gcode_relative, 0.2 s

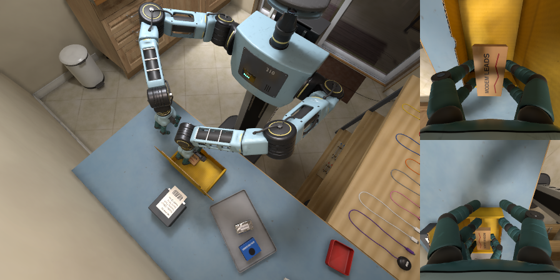R 470 -187 174, 0 0 -100, -100 0 0, 30, tips 19 -23 131, 19 23 131, -19 24 131, -19 -23 131. L 495 -41 116, 0 0 -100, 100 -1 0, 43, tips 19 29 130, 19 -30 131, -19 -30 131, -19 29 131. Base. Camera 658 185 963, -30 -23 -93, -66 75 3

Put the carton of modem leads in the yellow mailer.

T1 G91 G1 X0.0 Y0.0 Z0.0 A0.0 B0.0 C0.0 S30.4
T2 G91 G1 X0.4 Y0.2 Z-25.1 A0.0 B0.0 C0.3 S28.6
